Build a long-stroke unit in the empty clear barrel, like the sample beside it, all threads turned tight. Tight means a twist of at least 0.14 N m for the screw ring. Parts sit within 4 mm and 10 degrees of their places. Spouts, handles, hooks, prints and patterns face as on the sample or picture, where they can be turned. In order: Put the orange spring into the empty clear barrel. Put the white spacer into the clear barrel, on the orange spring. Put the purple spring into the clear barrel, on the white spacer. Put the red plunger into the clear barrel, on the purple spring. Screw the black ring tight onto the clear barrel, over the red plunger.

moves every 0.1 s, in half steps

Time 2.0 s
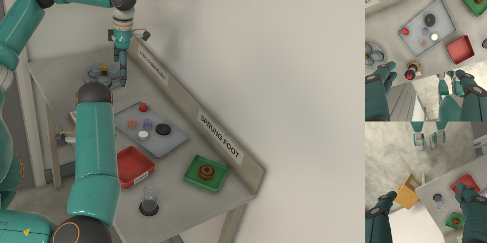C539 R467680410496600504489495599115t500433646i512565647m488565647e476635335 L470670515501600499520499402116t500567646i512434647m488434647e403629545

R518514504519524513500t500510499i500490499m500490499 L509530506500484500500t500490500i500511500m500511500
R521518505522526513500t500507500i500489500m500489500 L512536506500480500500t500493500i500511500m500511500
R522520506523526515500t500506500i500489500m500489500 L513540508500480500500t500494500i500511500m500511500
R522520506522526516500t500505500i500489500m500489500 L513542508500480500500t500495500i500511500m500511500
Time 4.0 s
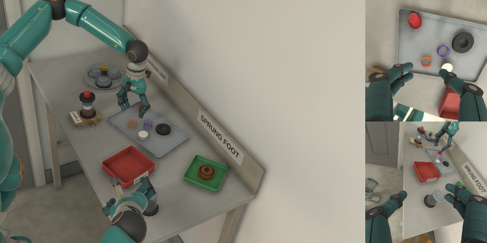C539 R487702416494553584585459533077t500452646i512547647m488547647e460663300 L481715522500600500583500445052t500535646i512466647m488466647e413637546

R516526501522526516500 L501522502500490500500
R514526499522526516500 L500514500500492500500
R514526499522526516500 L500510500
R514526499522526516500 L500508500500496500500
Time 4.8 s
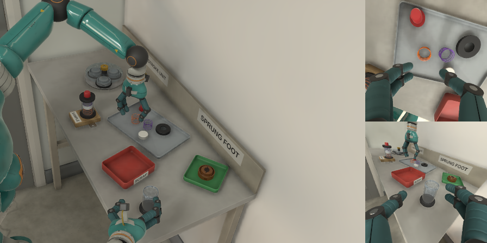C539 R494713417519527594597480486077t500452646i512547647m488547647e454679295 L481719522499600500587501450052t500535646i512466647m488466647e414639546

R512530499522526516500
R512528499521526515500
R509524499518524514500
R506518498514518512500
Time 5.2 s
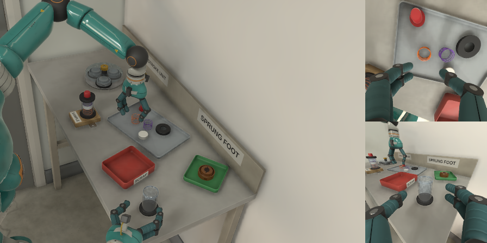C539 R496719417534516593594495467077t500452646i512547647m488547647e449691295 L481719522499600500587500450052t500535646i512466647m488466647e414639546

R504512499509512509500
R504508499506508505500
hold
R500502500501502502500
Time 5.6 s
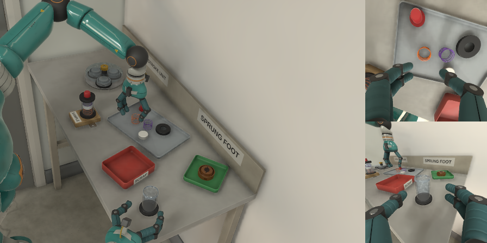C539 R497720416538514591592499462077t500452646i512547647m488547647e447696295 L481719522499600500587500450052t500535646i512466647m488466647e414639546

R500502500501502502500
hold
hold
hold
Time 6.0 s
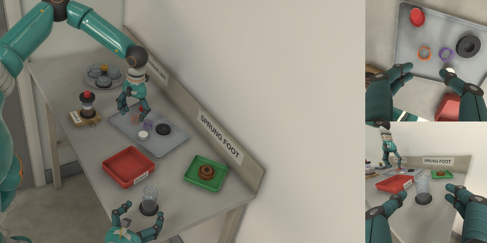C539 R497720416539514591592500461077t500452646i512547647m488547647e447696296 L481719522499600500587500450052t500535646i512466647m488466647e414639546

L502502503500490500500
L503502508500482500500
L504500512502474499500e499494498
L503500515502466499500e499494498
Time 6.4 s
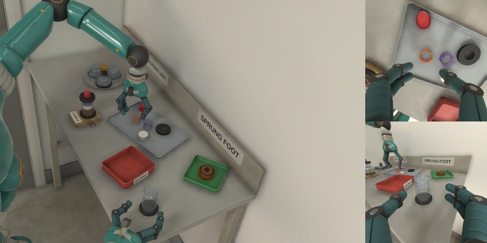C539 R497720416538514591592500461077t500452646i512547647m488547647e447696296 L481720524500600501593500464052t500535646i512466647m488466647e414638546

L506500515500464500500e500498500
L505500516500464500500
L505500516500464500500
L505500516500466500500
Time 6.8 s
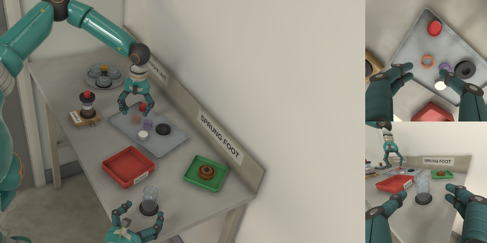C539 R497720416538514591592500461077t500452646i512547647m488547647e447696296 L482720527500600500600500491052t500535646i512466647m488466647e414638546

L505500514500474500500
L503500508500482500500
L502500503500490500500
L501500502502494499500
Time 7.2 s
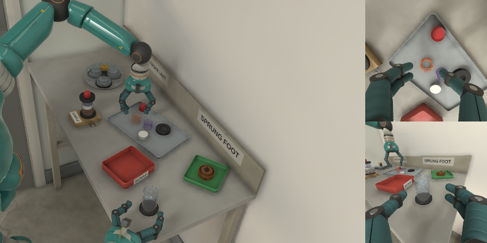C539 R497720416538514591592500461077t500452646i512547647m488547647e447696296 L483720529500600500600500503052t500535646i512466647m488466647e414639546

L501500502502496499500
hold
hold
hold
R501508512t500505500i500495500m500495500 L500512500t500495500i500505500m500505500
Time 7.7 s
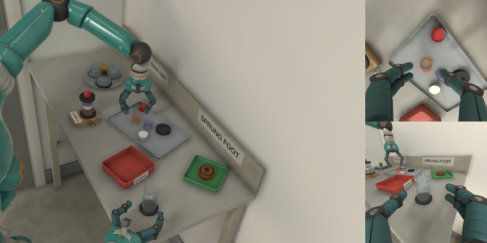C539 R497720416538514591592500461077t500452646i512547647m488547647e447696296 L483720529500600500600500505052t500535646i512466647m488466647e414639546

R503518525 L501524502
R507524540 L501532502t500495500i500505500m500505500
R507526547t500504500i500495500m500495500 L503528500t500495500i500505500m500505500
R509522543t500504500i500495500m500495500e529522536 L500520500t500495500i500505500m500505500
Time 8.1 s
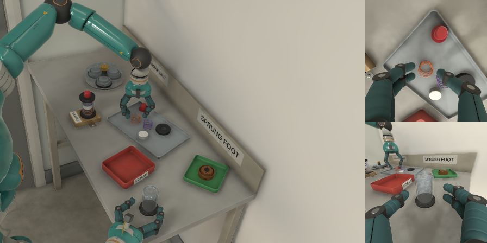C539 R498725424538514591592500461068t500457646i512542647m488542647e452700302 L484725529500600501600500504042t500530646i512471647m488471647e416640546

R510514535t500504500i500495500m500495500e524516530 L500512500t500495500i500505500m500505500e505498496
R508508529t500505500i500495500m500495500e522508523 Lt500495500i500505500m500505500
R509506523t500505500i500495500m500495500e520502520 Lt500495500i500505500m500505500
R507502512t500505500i500495500m500495500e511500512 Lt500495500i500505500m500505500
